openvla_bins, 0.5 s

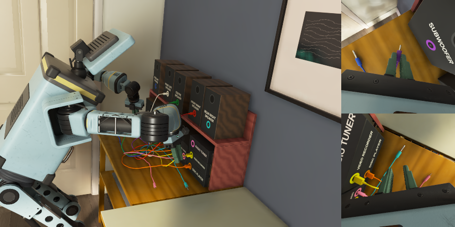R 37 207 1414, 24 96 15, -49 25 -83, 25. L -220 12 1983, 3 77 64, 94 19 -27, 10. Base. Camera 1537, 9 -94 -33

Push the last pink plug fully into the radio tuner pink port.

95 141 117 121 197 153 55 148 125 121 122 185 148 0 128 128 128
